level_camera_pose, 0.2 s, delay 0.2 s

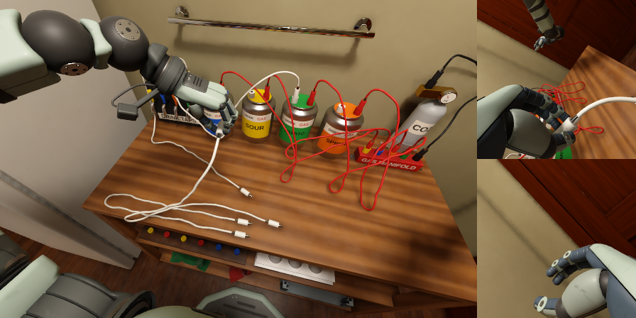R 643 283 227, 36 -15 92, 92 -9 -38, 26, tips 12 20 104, 20 59 105, 5 58 105, -8 34 55. L -38 269 308, 21 97 12, -97 19 13, 10, tips 13 -28 104, 20 -50 105, 5 -51 104, -8 -36 47. Base. Head 13 50. Camera 583, 0 77 64, 100 0 0
R661571307536485592592491462026t500500500i500500500m500500500r500500500 L490567327521597512403519513010t500500500i500500500m500500500r500500500 B500500500 E500500

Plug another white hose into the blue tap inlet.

L483566332530595511406531485000t503480492i498511496m500508496 E499500
